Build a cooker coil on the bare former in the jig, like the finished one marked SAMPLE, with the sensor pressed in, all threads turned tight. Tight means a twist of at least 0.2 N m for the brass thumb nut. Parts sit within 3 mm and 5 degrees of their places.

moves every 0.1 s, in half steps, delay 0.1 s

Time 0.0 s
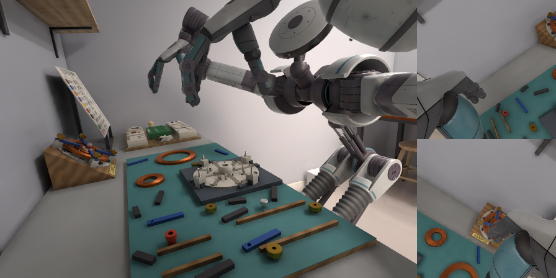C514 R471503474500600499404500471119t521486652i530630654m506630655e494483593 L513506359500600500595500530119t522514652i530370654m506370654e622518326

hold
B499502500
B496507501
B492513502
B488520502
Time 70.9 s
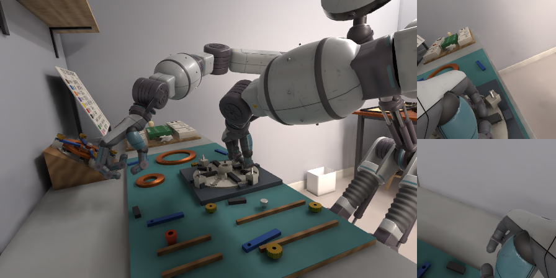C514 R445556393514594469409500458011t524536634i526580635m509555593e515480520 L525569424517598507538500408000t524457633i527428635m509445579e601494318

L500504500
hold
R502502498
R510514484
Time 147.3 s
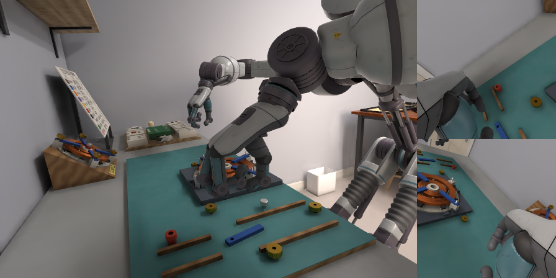C514 R492548489500600501442500418018t524532633i525586635m509554593e559490612 L511553347501600500598499521016t524468633i526417635m509446593e639479303

R491498449498436500500 L484500490502568502500t500498500e512508496
R492498455498438498500 L487498492502564502500t500498500
R493502457498438498500 L487500492502564502500t500501500
R493502459500438498500 L487502492502564502500t500499499i500503499m500500498
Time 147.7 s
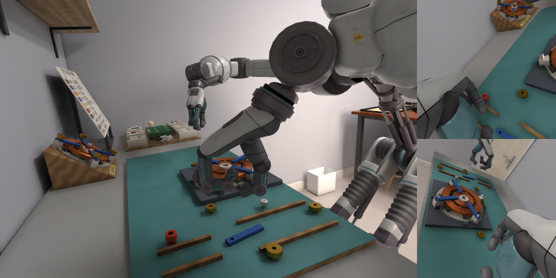C514 R490547479500600500484500401018t524531633i525586635m509554593e549489602 L509553346501600499597499474013t524466633i526419635m509446593e640482302

R493500459500438500500e448500442 L487504492502564502500t500499500i500500501m500500499
R495500458500438500500e444500434 L487504492502564500500t500499500i500501500
R495500456500434498500e439502423 L487506492502566500500t500499500i500498500m500500501
R492502455500428498500e437506411 L483508495502570500500i500499500e469518507
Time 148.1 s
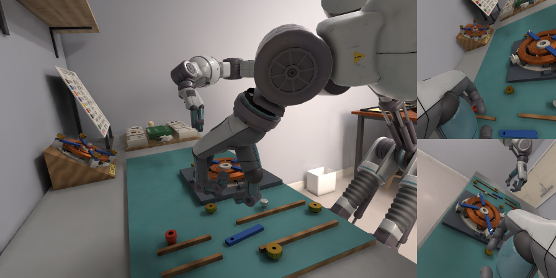C514 R489547470500600500530500405018t524531633i525586635m509554593e537489589 L506554344500600500575500434012t524465633i526420635m509446592e633488303

R490502453500424500500e435506399 L487512494502560500500t500499500e444524517
R492502453502424500500e440506392 L489510496502544498500
R494502450502424500500e443508388 L496508499500524498500e469512511
R493504448502424500500e448504383 Le489504506
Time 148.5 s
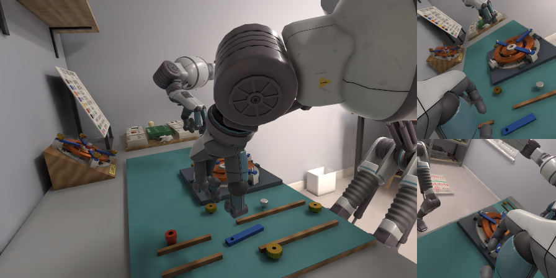C514 R487548460500600499575499434018t524531633i525586635m509554593e524491568 L503555343499600500550501413011t525464633i526419635m509446593e624491306

R495510448502424500500e453504374
R493508444502424502500e461502373
R493518444502426502500e469500375
R491528445504430501500
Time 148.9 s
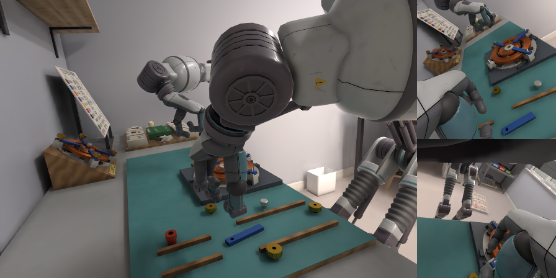C514 R486550449501600498599499483018t524531633i525586635m509554593e516492543 L504556343500600500549500413011t525464633i526419635m509446593e624492306

R493530457504446501500
R496530474503462504500
R497522492503480504500
hold
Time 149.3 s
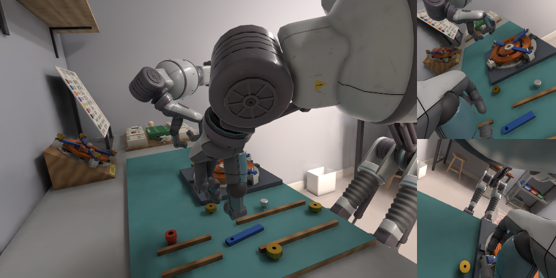C514 R485556443501600500599499513018t524531633i525586635m509554593e514495529 L504556343500600500549500413011t525464633i526419635m509446593e624492306

R500500500
hold
hold
L507512503500500498500
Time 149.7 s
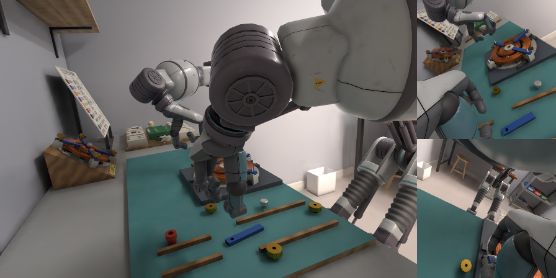C514 R485556443500600500599500513018t524531633i525586635m509554593e514495529 L504556343500600500549500413011t525464633i526419635m509446593e624492306

L518528511498500498500
L529550517493502497500
L536564522491502495500
R500500500500498500500 L530568519493502495500
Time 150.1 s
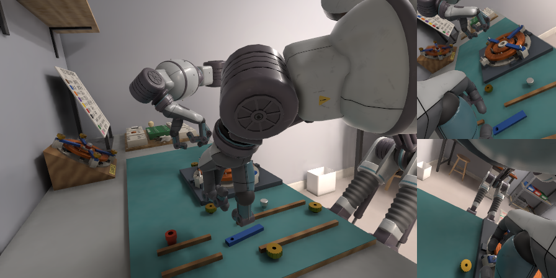C514 R485556443500600500599500513018t524531633i525586635m509554593e514495529 L509565346502600496548495413011t525464633i526419635m509446593e626494305

L516564510e502512500
R500502500500500500500 L507548503498500498500e496510501
L500532502e496510501
L502520502e498510500
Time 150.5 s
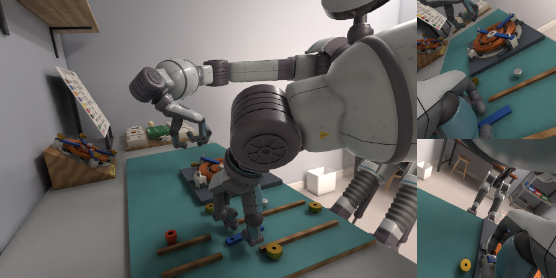C514 R485557443500600500599500514018t524531633i525586635m509554593e514495529 L512576348504600494548493413011t525464633i526420634m509446593e626497305

hold
hold
Li499500501
hold
